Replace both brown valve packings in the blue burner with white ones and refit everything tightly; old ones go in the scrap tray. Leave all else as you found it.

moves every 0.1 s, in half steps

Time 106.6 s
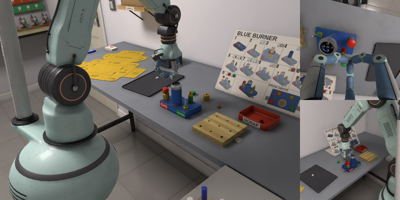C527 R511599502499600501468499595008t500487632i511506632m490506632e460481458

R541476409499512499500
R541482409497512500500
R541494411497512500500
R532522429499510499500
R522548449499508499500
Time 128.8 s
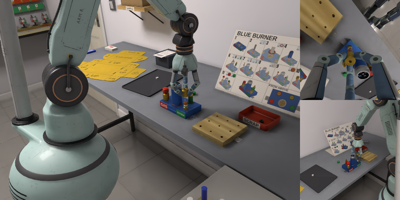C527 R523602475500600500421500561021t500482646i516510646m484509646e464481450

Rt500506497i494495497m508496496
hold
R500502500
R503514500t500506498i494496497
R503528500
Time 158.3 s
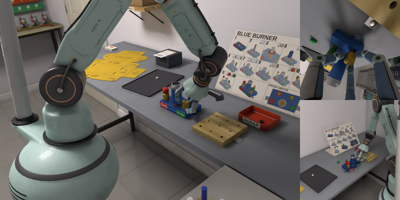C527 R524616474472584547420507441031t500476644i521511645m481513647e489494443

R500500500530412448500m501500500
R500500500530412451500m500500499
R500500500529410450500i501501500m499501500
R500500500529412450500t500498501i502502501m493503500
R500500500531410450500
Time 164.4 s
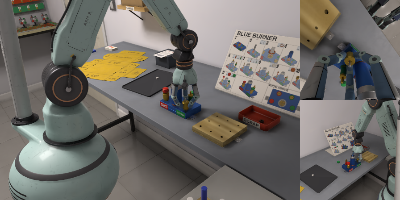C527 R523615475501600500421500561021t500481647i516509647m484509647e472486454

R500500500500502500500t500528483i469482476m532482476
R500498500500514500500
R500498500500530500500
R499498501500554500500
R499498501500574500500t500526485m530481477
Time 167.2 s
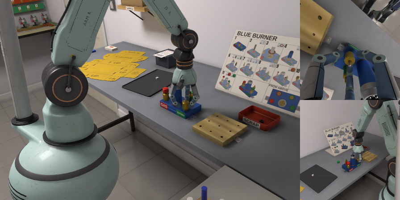C527 R523615475500600501427500568036t500473647i523513646m478512646e472485454

hold
Rm499500500
hold
hold
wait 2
R500502500
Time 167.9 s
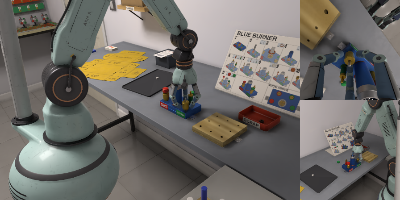C527 R523615475501600500421500561037t500473647i523513646m477513647e472485454

hold
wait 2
Rt500505500i496498500m504498500
R501500499
Rt500506500i496498500m504498500
Rt500505500i496498500m505497500
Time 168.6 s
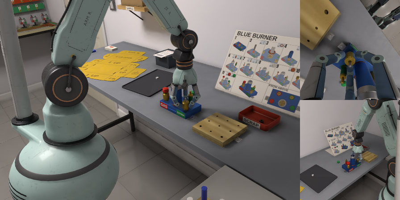C527 R523615475501600500421500561029t500478647i520511646m480511647e472486454

Rt500505500i496498500
Rt500501500i496498500m505497500
Rt500502499i499499500m502499499
Rt500512495i488493494m514492493
Rt500522489i476486485m525486484
Rt500528484i469482477m532482476
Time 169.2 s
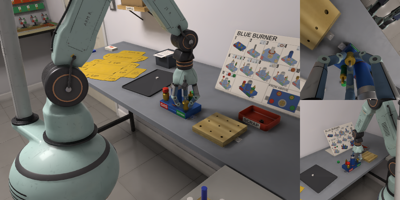C527 R523615475501600500421500561021t500482647i516509646m484510646e472486454

R500500500500506500500t500526484
R499498501500520500500m530481476
R499498501500540500500t500520489i476487484m524484483
R499498501500564500500t500519490i477488485m522484485
R500498500500582500500t500522488i474486482m525483482
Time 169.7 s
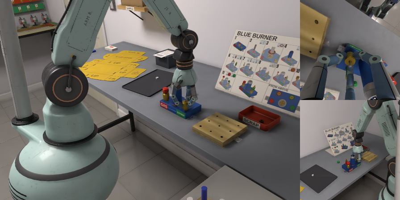C527 R523615475500600500442500581020t500482646i516509646m485510646e472486454

R500498500500586500500t500525486i471485479m528481479
R500498500500566500500t500523487i472486480m527482480
R500498500500534500500t500518490i477491486m521484486
Rt500519490i475491485m521482485
Rt500522488i471490482m523480482
Rt500524486i469489479m525478479
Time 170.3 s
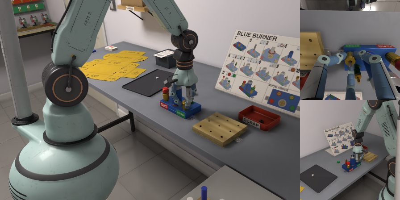C527 R523615475500600500485500599020t500483646i517507646m486511646e472486454

Rt500525485i467488477m527477477
hold
R499496501m526476477
hold
Ri467489477
hold
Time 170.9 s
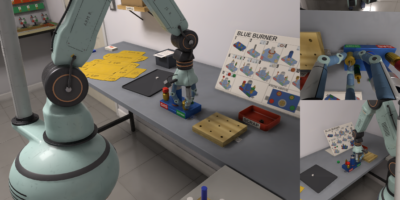C527 R523615475500600500484500599019t500483646i516507646m485510646e472486454

hold
Rt500513494i482493491m515488491
R500496500500500500500t500501500i500499500m501500500
R500496500500498500500t500498500i502500500m499501500
R500498500t500496500i503502500m497502500
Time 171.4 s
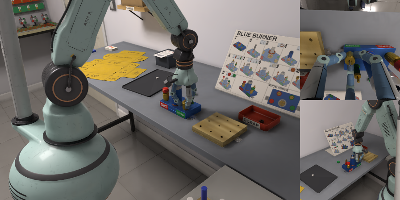C527 R523615475500600500483500599024t500480647i518508646m483511647e472485454

R500500500500494500500t500494499i505504499m494503499
R500500500500484500500t500494500i505505500m494502500
R500500500500454500500i503503500
R500500500500424500500
R500500500501410501500
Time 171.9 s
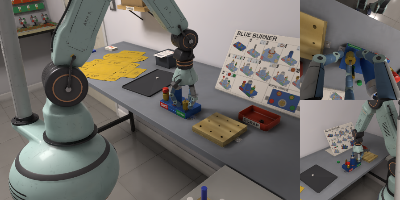C527 R523615475501600500452500588035t500474647i523512646m477509646e472485454

R499502501501414501500
R499502504500444500500i500501501m498505501
R499500501
Rm499500500
hold
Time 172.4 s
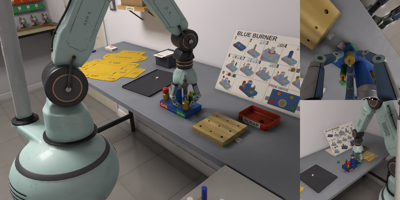C527 R523615475500600501421500561037t500474647i523513647m477513647e472485454

Rm500499500
hold
R500502500
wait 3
Rt500505500i495497500m505498500
hold
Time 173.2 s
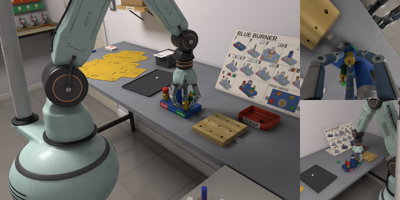C527 R523615475500600500421500561032t500476647i521512647m479512647e472486454

Rt500505500i495497500m505498500
Rt500505500i495497500m505497500
Rt500505500i495497500m504497500
Rt500500499i497498500m505497500
R501502501t500510496i487492493m512493494
Rt500520490i476486484m523486485
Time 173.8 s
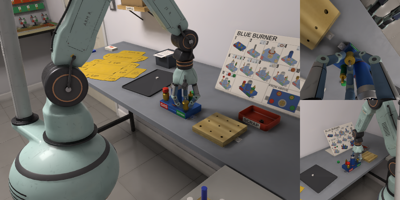C527 R523615475500600501421500561024t500479647i517510648m483510648e472486454

Rt500527484i467481474m531482475
R501500499t500526485i468481475m529482477
R501500499500506500500
R500498500500520500500i470480476
R500498500499542499500
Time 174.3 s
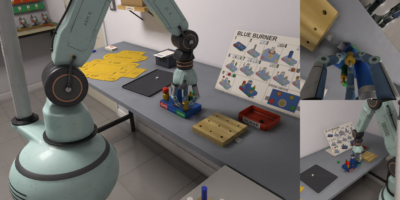C527 R523615475500600500425500566020t500482646i515509647m486511646e473486454

R500500500499564499500
R500498500500580500500i468483476m526479478
R501498499500586500500
R500498500500566500500i466488476m524477479
R500498500500532500500i465489476m523475479
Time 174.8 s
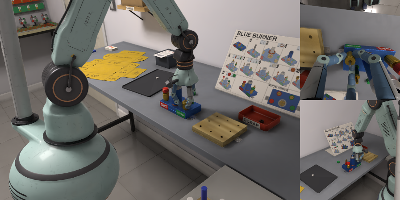C527 R523616475500600500477500597020t500482646i518504646m489513645e473486454

hold
Ri464490476m522474479
hold
Ri464490476m522474479
hold
R500496500t501524486i464491476m521473479
hold
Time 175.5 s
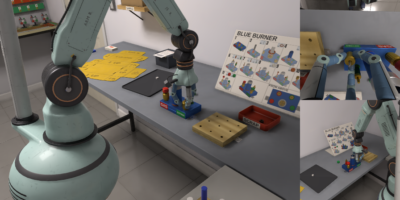C527 R523616475500600500484500599019t500482646i517505646m488512645e473486454

hold
Rt500513494i481493490m514487491
Rt500501500i500499500m501501500
Rt500498500i502501500m499502500
Rt500496500i503502500m497502500
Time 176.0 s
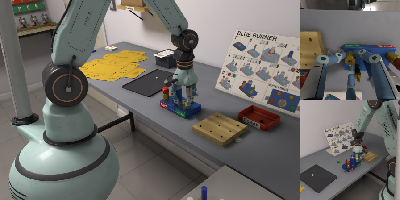C527 R523615475500600500484500599023t500480647i520506647m486513646e472486454

Rt500492500i506506500m492503500
Rt500491500i506508499m490502500
Rt500495500i504506500m492501501
Rt500499500i501503500m496499501
R500494500500494500500
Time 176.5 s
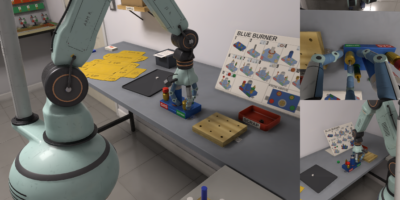C527 R523615475500600500484500599040t500472646i525513647m476515647e472486454

R500482500500484500500i499501500
R500472500500474500500
R499468499500468500500
R500468500500464500500
R500468500500464500500
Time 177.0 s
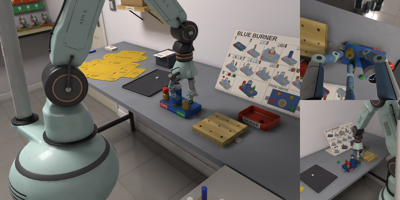C527 R523607475501600500458500591040t500472646i524514647m476514647e468483452

R501456501500470500500
R501438501
R507432518m499500500
R514438546
R523466572
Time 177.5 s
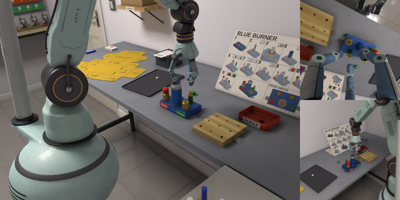C527 R525592482501600500449500586040t500472646i524514647m476514647e461479450

R529506589
R530536596
R530546596
R529550594
R527552590
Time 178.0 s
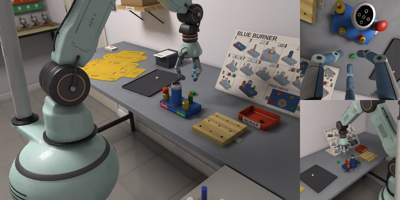C527 R532600504500600499449501586040t500472646i524514647m475514647e473490463

R524560582
R521570565
R514570544
R508558521
R503538506
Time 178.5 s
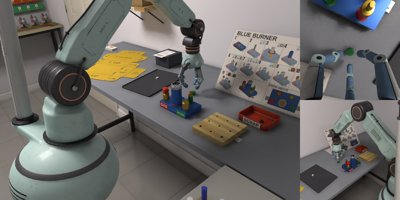C527 R537617520500600500449500586040t500472646i524514647m475514647e482503475

hold
hold
hold
R499518499
R497534500
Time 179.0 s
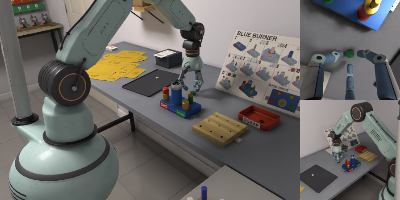C527 R537619520500600500450500586040t500472646i524514647m475514647e483504476

R497536500
R500526500
R500514500
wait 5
R500502500
hold
hold
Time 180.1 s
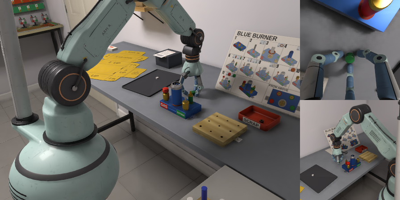C527 R536625520500600500450500586040t500472646i524514647m476514647e485507477

Rt500505500i496497500m505497500
hold
Rt500505500i496497500
R500502497t500505500i495498500m505497500
Rt500505500i495498500m505497500
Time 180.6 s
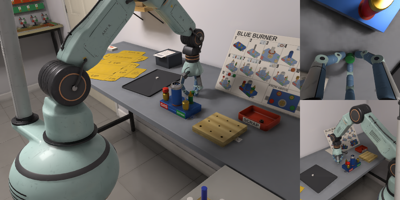C527 R536625519501600500450500586027t500479646i519511647m481511647e485507477

Rt500505500i495498500
Rt500505500i495497500m505497500
R500502500499498501500t500501499i498499499m502499499
Rt500504498i494496497m506496497
Rt500507496i490494494m510494494
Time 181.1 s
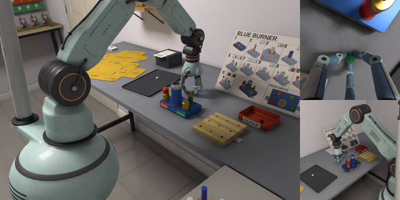C527 R536625519500600500449500586022t500481647i516510647m483509647e485508477

R500500500t500509496i489493494m512494494
R500490500i490494495m511494495
R500478500
R500456500
R500436500i490495495
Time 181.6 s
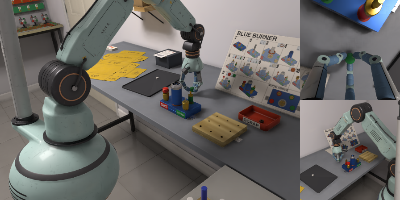C527 R536619519500600500449500586020t500482646i516509646m484509646e484505476

R497418492
R494412477
R486420456
R480436437
R476452421
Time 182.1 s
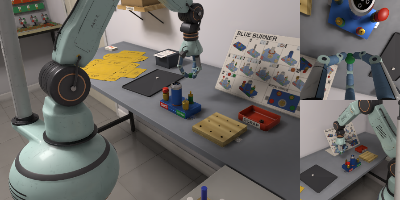C527 R534600510500600500449500586020t500482646i516509646m484509646e475492466

R473466413
R471474409
R471476409
R471484409
R473498413
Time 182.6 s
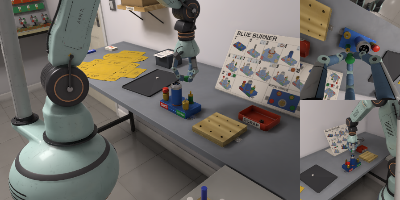C527 R525593484500600500449500586020t500482646i516509646m484509646e463481452

R477526431
R483550454
R492552476
R498538493
R500522500
